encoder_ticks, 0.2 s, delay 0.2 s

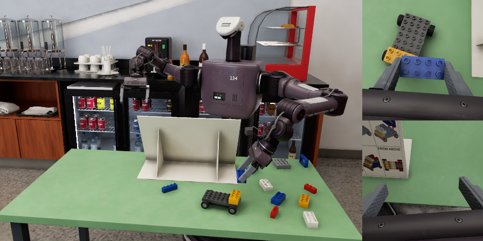R joints 90 128 -61 136 -66 29 -95, 345 -394 268, 60 27 -75, 46 -89 4, 110. L joints 80 58 -79 89 -66 17 -127, 569 209 112, 19 -54 -82, -94 -34 0, 63. Torso joints 581. Base. Camera 1603 459 633, -86 -41 -29, -43 90 1
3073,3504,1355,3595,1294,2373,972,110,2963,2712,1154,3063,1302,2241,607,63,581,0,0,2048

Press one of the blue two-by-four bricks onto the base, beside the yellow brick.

3074,3507,1355,3595,1294,2376,971,110,3012,2520,1080,2800,1252,2333,402,52,581,0,0,2048
